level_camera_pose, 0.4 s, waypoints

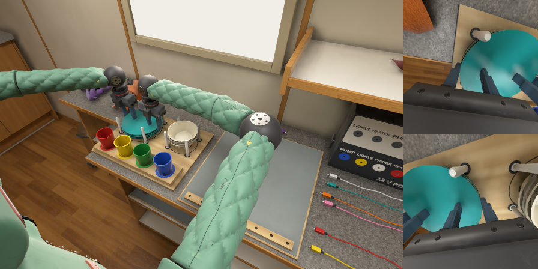R -238 702 806, -7 100 3, 87 8 -49, 44. L -365 702 876, 8 100 -4, 87 -8 -48, 45. Base. Camera 765, -2 69 72, 100 3 0
R440675452493600503587508451044 L409676469508600496587492452045 B500500500

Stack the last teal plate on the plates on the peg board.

R442671450493600504587508451044 L407671469508600495587491451044
